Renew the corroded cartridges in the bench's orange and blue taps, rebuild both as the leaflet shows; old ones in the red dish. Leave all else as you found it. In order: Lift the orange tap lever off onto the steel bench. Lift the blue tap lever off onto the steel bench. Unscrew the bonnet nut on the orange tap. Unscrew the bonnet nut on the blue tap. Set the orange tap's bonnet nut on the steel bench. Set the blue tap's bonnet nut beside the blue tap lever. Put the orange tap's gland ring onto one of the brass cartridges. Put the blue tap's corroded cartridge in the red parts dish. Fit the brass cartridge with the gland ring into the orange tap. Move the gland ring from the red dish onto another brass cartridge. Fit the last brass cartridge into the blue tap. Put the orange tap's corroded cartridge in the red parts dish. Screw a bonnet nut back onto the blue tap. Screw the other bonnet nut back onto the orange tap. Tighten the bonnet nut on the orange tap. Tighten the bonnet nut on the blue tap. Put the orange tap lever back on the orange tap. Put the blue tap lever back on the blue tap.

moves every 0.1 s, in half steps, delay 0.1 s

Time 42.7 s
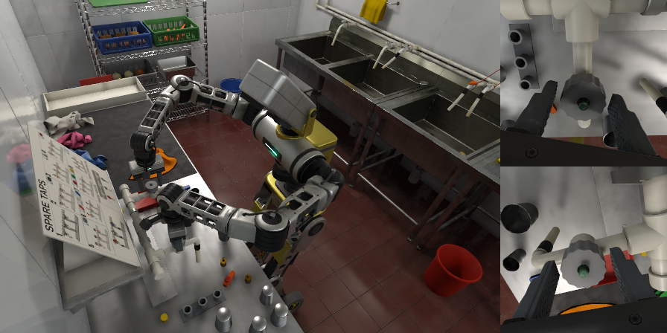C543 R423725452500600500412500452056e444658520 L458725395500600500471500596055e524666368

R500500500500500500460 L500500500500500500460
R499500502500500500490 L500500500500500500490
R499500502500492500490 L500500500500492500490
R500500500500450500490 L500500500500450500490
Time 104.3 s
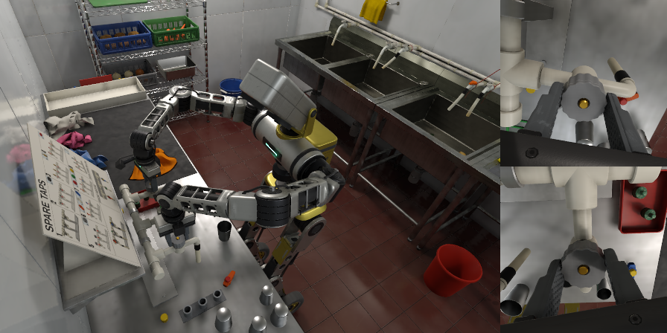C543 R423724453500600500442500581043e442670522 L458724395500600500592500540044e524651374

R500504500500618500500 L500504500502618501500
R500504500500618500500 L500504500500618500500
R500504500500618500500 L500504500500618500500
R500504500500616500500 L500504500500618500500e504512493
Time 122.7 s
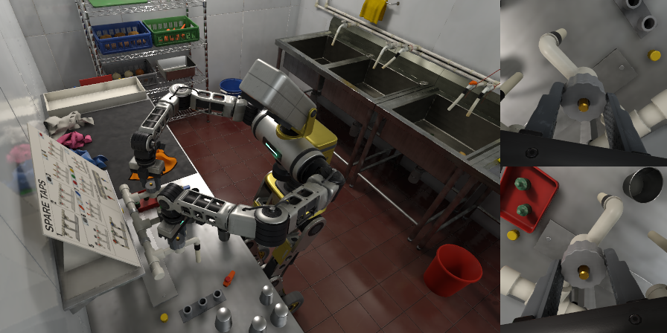C543 R423725453500600500591500460044e442668522 L458725395500600500442500419043e524663368

R498500499500614500500 L500500500500614500500e503506497
R498500499500614500500e503486500 L500500500500614500500
R498500499500614500500 L500500500500614500500
R498500499500614500500 L500500500500614500500
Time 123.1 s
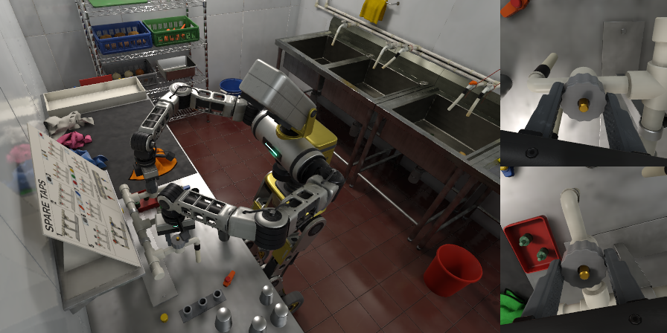C543 R423725453500600500529500404044e442666522 L458725395500600500400500492043e524665368

R498500499499614502500 L500500500500614500500
R497500500499614502500 L500500500500614500500
R497500500500614500500 L500500500500614500500
R497500500499614502500 L500500500500614500500e500502500
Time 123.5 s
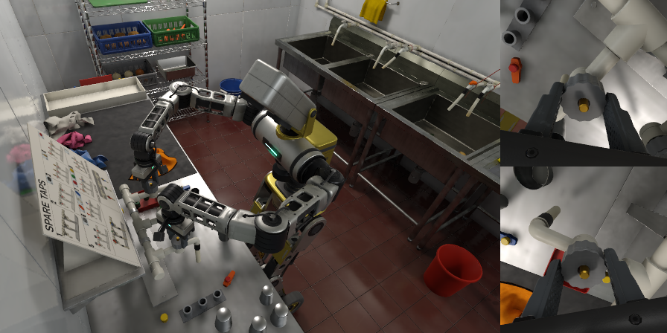C543 R423725453500600500447500415044e442665522 L458725395500600500429500570043e524667367

R498500499499616502500 L500500500500616500500
R498500499500608500500e503486497 L500500500500608500500
R498500499500566500500 L500500500500566500500
R498500499500524500500 L500500500500524500500
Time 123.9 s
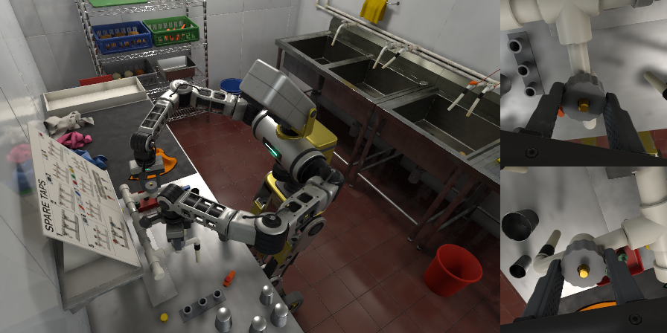C543 R423725453500600500404500471043e443663521 L458725395500600500491500600043e524668367

hold
hold
L500500500500522500500
L500500500500536500500
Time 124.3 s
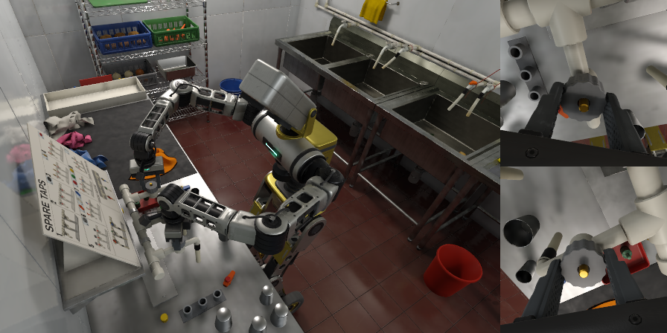C543 R423725453500600500404500473043e443663521 L458725395500600500495500600043e524668367

L500500500500532500500
hold
hold
R498500499500500500513 L500500500500508500512
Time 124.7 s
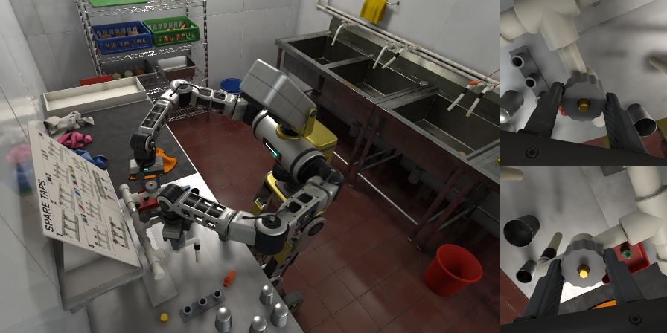C543 R423725453500600501404500473043e443663521 L458725395500600500506500600043e524668367

hold
hold
hold
R500498500500498500500
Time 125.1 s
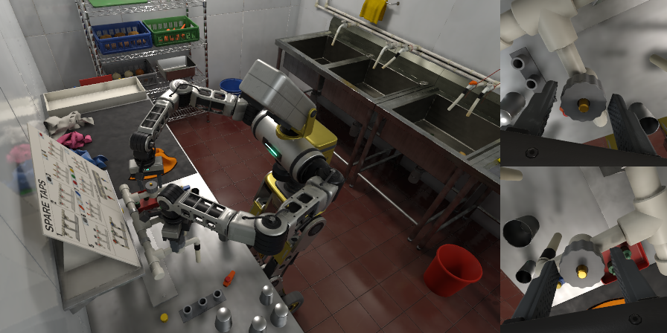C543 R422725453500600501404500473056e443663521 L458725395500600500509500600056e524668367

R500486500500490500500 L500494500500496500500
R502472501500478500484 L500486500500492500500
R502460504500458500500 L500474500500486500500
R504456508500436500500 L500464500500480500484
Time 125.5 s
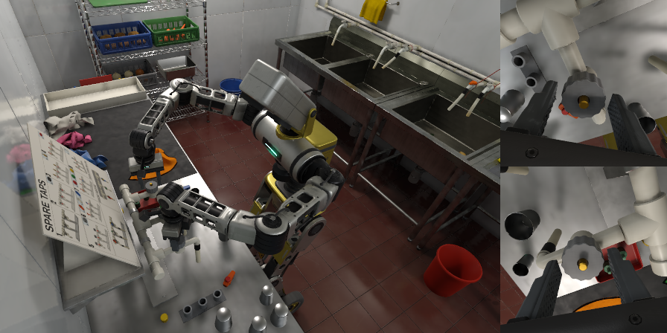C543 R423720453500600500410500456040e443661522 L458722395500600500503500600056e525667367

R509466523500418500500 L506462500500476500500
R513482537500406500500 L514468499500474500500
R514492546500400500500 L529480496500472500500
R515500547500400500500 L542488494500472500500
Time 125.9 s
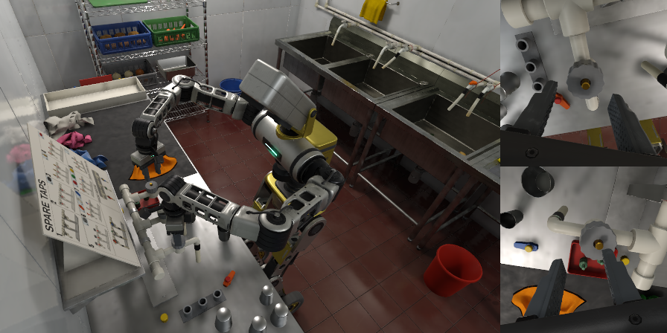C543 R425715459500600500450500414040e444661527 L460716395500600500487500599056e526664367

R517506545500400500500 L555496491500472500500
R515510544500400500500 L560502490501472498500
R514516543501400498500e511510543 L562512492501472498500e551494470
R512524542501400498500e511510540 L559520492498472499500e547498475
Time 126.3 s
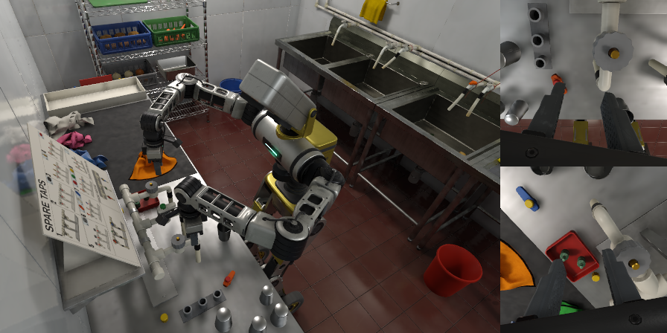C543 R428716469500600500523500403040e445664538 L472715393499600500465499594040e535663360

R513528537500400500500 L553532493498474499500
R513534534500398500500 L545542493501474498500
R510536532500398500500 L539548494501472498500
R510536532502400501500 L536552494500472500500
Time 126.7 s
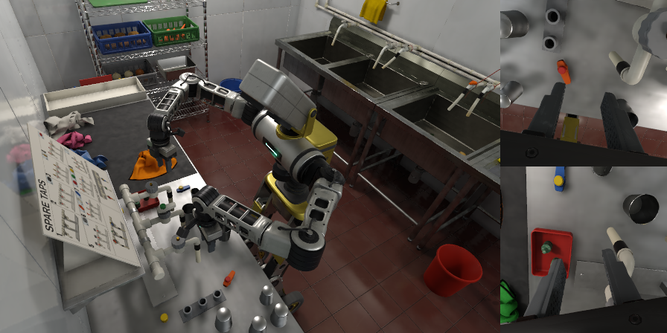C543 R431723477500600500585500447040e447668546 L483723391500600500447500585040e545664355

R510536532500400500500 L538554495500472500500
R510536532500400500500e514512530 L535554496500472500500
R511536533500400500500e515508528 L534554494501474498500
R510534532500400500500 L534554494501474498500
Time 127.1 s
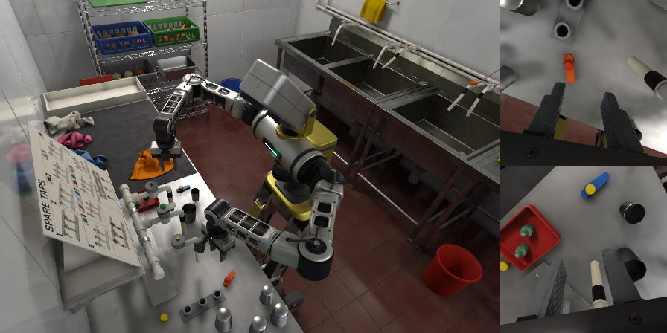C543 R433732485500600500596500529040e451672555 L492736390500600500428500569040e552671352

R510536532500400500500 L532556496500472500500
R510536532500400500500 L527558496500472500500e514518496
R511536533502398501500 L520560498500476500500
R510538532502398501500 L514562499500482500500
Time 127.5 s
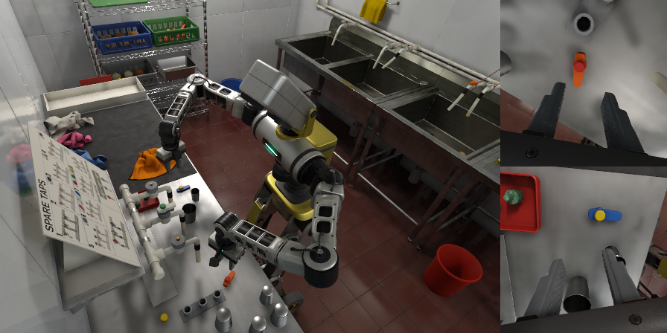C543 R436740492499600500549501587040e455676561 L498749389500600500415500553040e556676350

R510540529501400498500 L507564498500488500500
R509542523501402498500 L503562497
R506544518500410500500e507506511 L502554501500498500500
R504546514500420500500e503504503 L500542500
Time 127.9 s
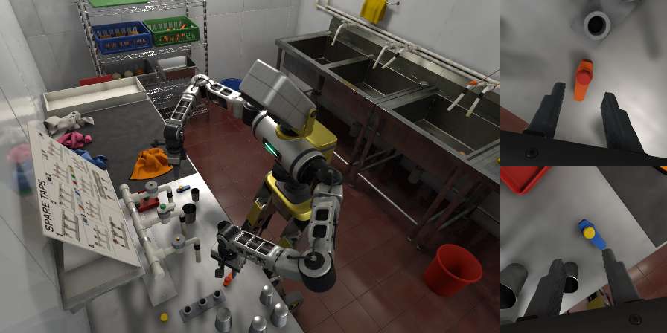C543 R438748497500600500486500599040e457678564 L499761389500600500413500549040e555681351

R501548508500442500500e498506499 L500530500
R502550504500462500500 L500518500
R502548501500480500500 L500508500
R500546500
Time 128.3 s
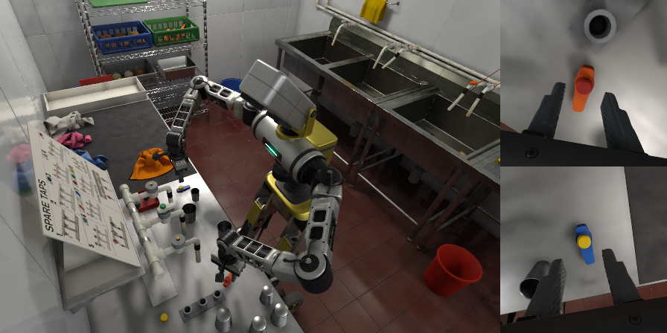C543 R438759498500600500449500586040e457680564 L499767389500600500412500548040e554684351

R500542500
R500534500
R500518500
hold
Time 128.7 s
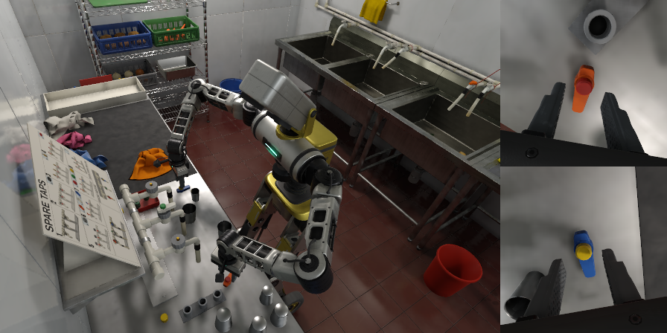C543 R438767499500600500448500586040e455682562 L499767389500600500412500548040e553684351

hold
R500512500 L500512500
R502524501 L499526502
R502538501 L499538502
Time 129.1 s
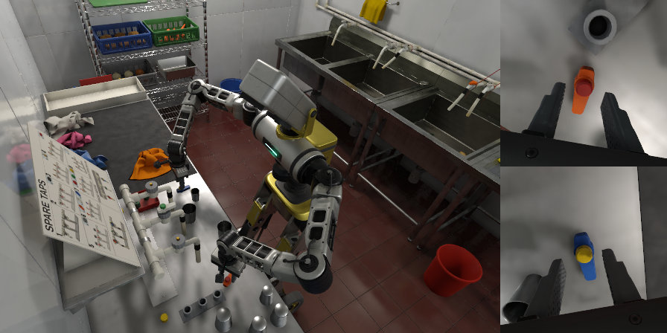C543 R438770499500600500448500586040e455684561 L499770389500600500412500548040e553686351

R500542500499502502500 L500542500
R500534500 L502536501
R500522500 L500522500
R500510500 L500510500499500502500
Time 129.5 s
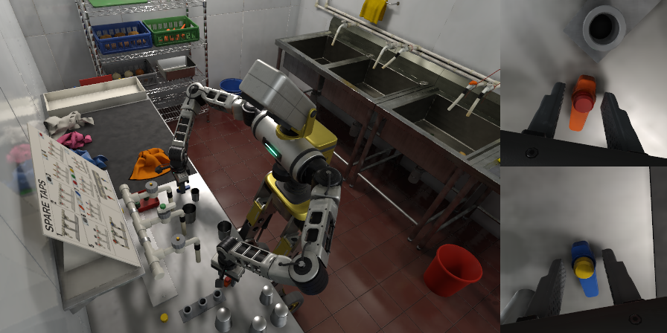C543 R438777499500600500449500586040e454686559 L499777389500600500412500548040e551689352

R500504500
hold
hold
R500500500500500500460 L500500500500500500460
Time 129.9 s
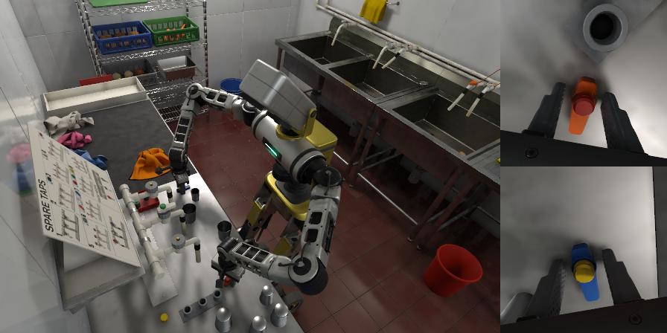C543 R438778499500600500449500586040e454686559 L499778389500600500412500548040e551689352

hold
hold
hold
hold
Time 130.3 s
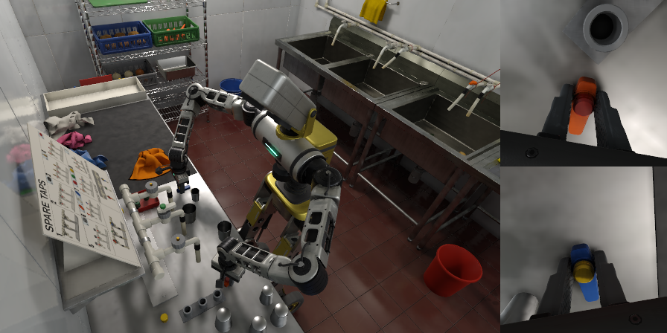C543 R438778499500600500449500586024e454686559 L499778389500600500412500548024e551689352

hold
R500488500 L500490500
R500474500 L500476500
R500450500 L500452500
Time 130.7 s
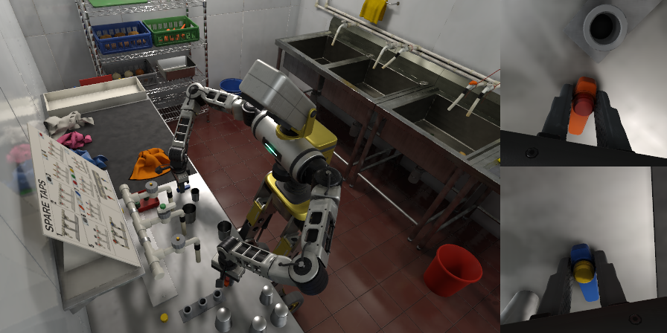C543 R438776498500600500449500586024e454686559 L499776389500600500412500548024e551689352

R500428500 L500432500
R500410500 L500416500e515452492
R500402497 L497406500
R496402486 L489404501500506497500
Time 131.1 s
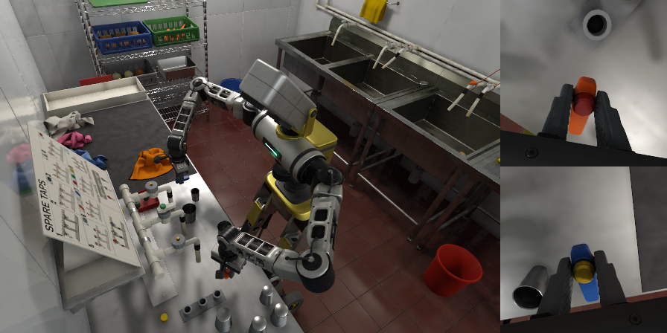C543 R438759498499600499449500586024e457682564 L499760389499600500412499548024e554682351

R490406471 L479406503501514498500
R484416450e474472463 L464412506500518500500
R480424436e464466444 L447418507500520500500
R475428430 L438422508500522500500
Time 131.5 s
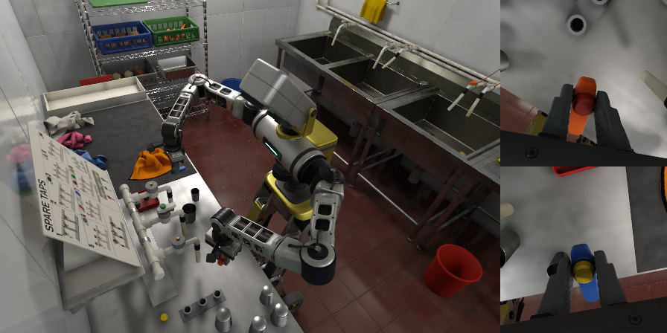C543 R435737488500600500449500586024e453674558 L491738390500600500419500559024e551671352

R475430430 L435424508500522500500
R477430428 L435424508500522500500
R477432428 L437428510500522500500
R477438431 L441438508500522500500e454468530
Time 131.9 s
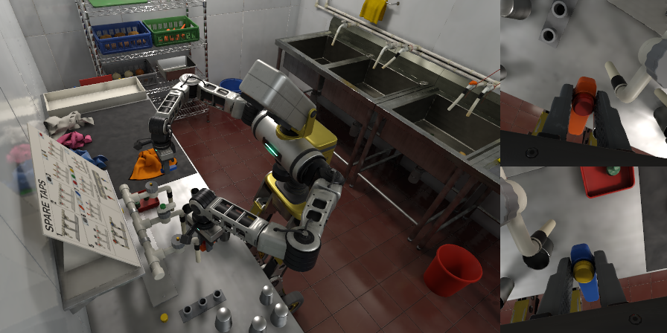C543 R430722473500600500449500586024e446668543 L477721392500600500431500572024e540665357

R479446435 L444452508500522500500
R478468432500498500500 L437472510499522502500
R477490431 L431490510499520502500
R479500444 L442500506500516500500
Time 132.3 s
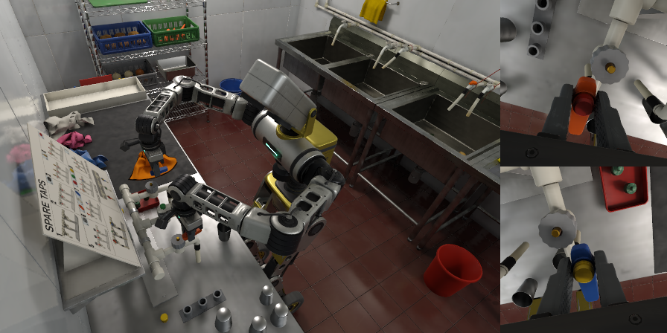C543 R425714458500600500448500586024e443664527 L463714394500600500443500582024e529661365

R485500462 L462500505500512500500
R495500481 L482500503
R500500494 L493500502499502502500
hold
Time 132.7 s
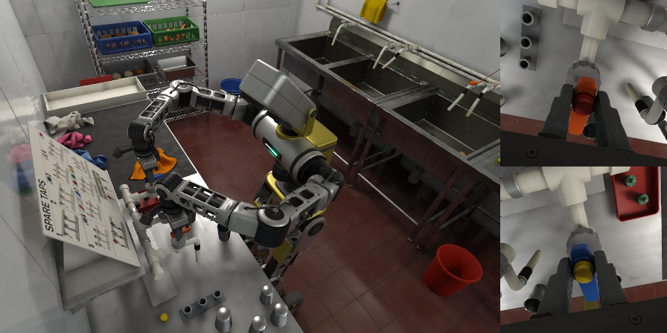C543 R423714452500600500448500586024e443664522 L458714395500600500448500585024e524662368

hold
R500512500 L501512498
R498524499 L503524497
R497528500 L501528498
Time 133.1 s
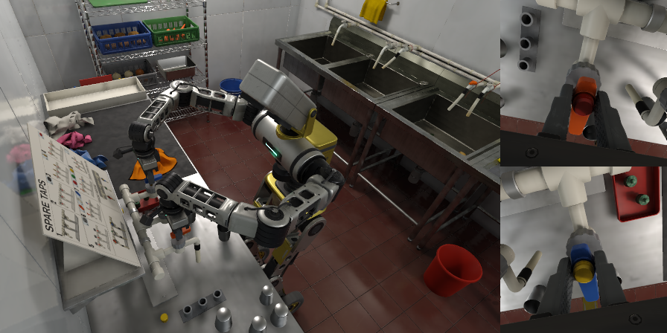C543 R423716453500600500448500586024e443664522 L458716395500600500448500586024e524662368

R499524502 L500524500
R500520500 L500522500
R500520500 L500522500
R500520500 L500520500
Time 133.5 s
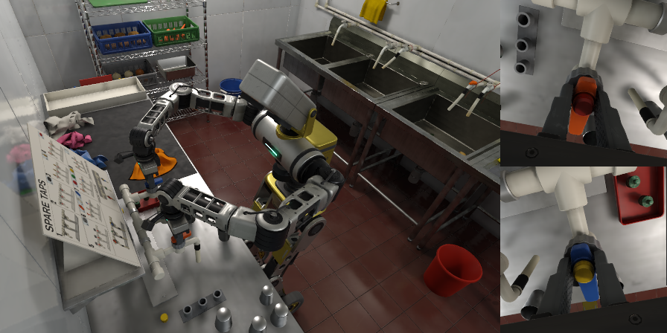C543 R423721452500600500448500586024e442667522 L458720395500600500448500586024e524665368

R500526500 L500526500
R500526500501500498500
R500526500
hold
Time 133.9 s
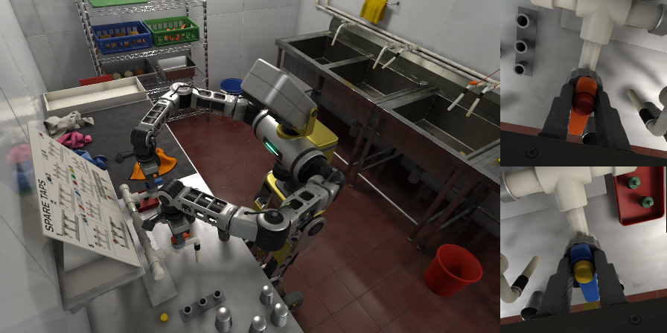C543 R423721453499600499448500586024e442667522 L458721395499600499448500585024e524665368

hold
R500518500 L502518501
R500512500 L502512501
R500504500 L502504501
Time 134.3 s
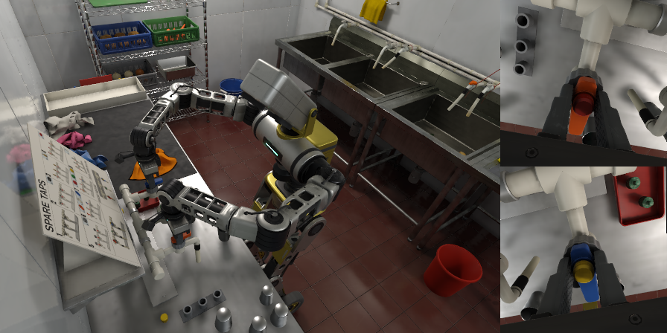C543 R423721453499600499448500586024e442667522 L458721395499600499448500585024e525665368

R500498500 L502498501
R500496500
hold
hold
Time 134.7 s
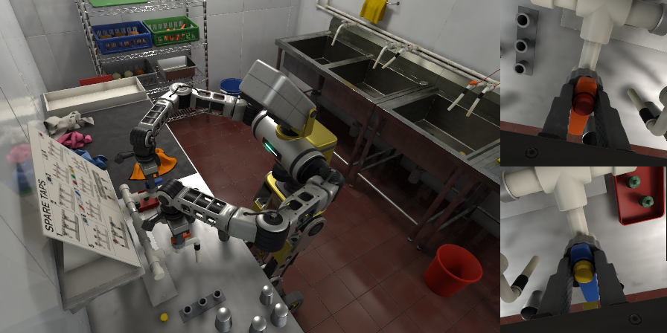C543 R423721453499600500448500586024e442667522 L458721395500600500448500585024e525665367

R500496500500500500516 L502498501501500498516
hold
hold
hold
